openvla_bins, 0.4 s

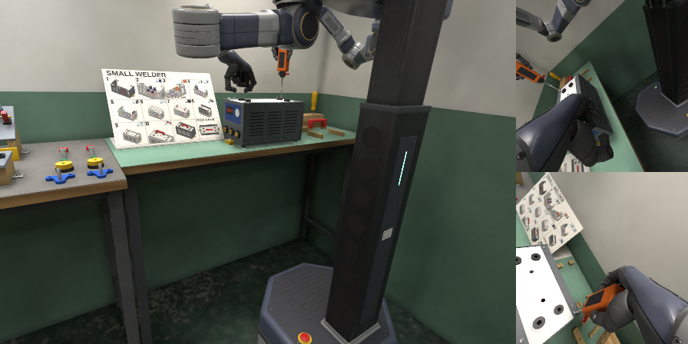R 107 -500 1228, -3 94 35, -89 -19 42, 36, tips 15 21 124, 21 72 125, 4 72 126, -13 71 122, -27 68 109. L -61 -261 940, -5 94 34, -83 14 -53, 16, tips 17 -25 106, 17 -69 107, 7 -43 74, -10 -41 66, -21 -39 60. Base. Camera 1104, 5 -94 -34

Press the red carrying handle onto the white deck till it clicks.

128 132 129 128 128 128 57 128 128 128 128 128 128 128 128 128 128 128 128 128 128 128 128 128 128 128 128 128 43 128 128 128 128 128 128 128 128 128 128 128 128 128 128 128 128 128 128
